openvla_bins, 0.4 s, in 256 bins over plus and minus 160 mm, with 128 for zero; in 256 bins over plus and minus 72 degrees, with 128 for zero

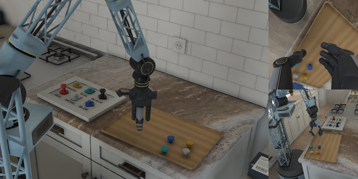R 26 135 1651, -2 85 52, 8 -52 85, 44, tips 0 -35 175, 30 33 178, 0 33 178, -30 33 178. Camera 1913, 2 -88 -47

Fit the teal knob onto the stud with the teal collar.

174 150 90 130 92 109 73 128 128 128 128 128 128 128 128 128 128 128 128
